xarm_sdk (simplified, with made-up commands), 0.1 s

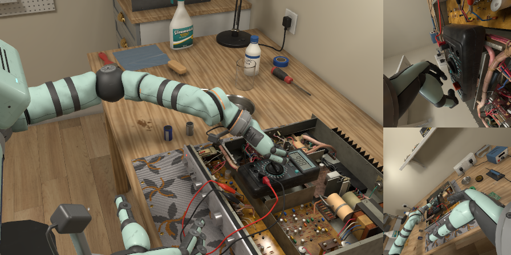R 391 -302 1181, 31 93 -18, 84 -36 -40, 81, tips 13 -10 103, 18 89 104, 3 90 105. L 771 -6 937, 84 3 -55, -4 100 -1, 16, tips 14 -19 91, 14 -60 92, 5 -36 62. Camera 317 -610 1542, 28 76 -59, 94 -34 0
right.set_servo_cartesian([391.4, -301.6, 1180.8, -114.3, -63.9, 3.6])
right.set_gripper_position(850)
right.move_thumb(12.6, -10.3, 103.3)
right.move_index(17.8, 89.0, 104.3)
right.move_middle(3.4, 89.6, 105.3)
left.set_servo_cartesian([771.4, -5.6, 936.5, -178.9, 56.9, -176.9])
left.set_gripper_position(170)
left.move_thumb(13.9, -19.3, 90.7)
left.move_index(14.1, -59.6, 91.5)
left.move_middle(5.5, -36.3, 61.8)

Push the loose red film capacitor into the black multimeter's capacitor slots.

right.set_servo_cartesian([391.4, -301.5, 1180.7, -114.5, -63.9, 3.7])
left.set_servo_cartesian([749.5, -5.8, 961.1, -178.9, 56.8, -176.9])
left.set_gripper_position(172)
left.move_thumb(13.9, -19.0, 90.7)
left.move_index(14.1, -59.7, 91.6)
left.move_middle(5.5, -36.3, 62.0)
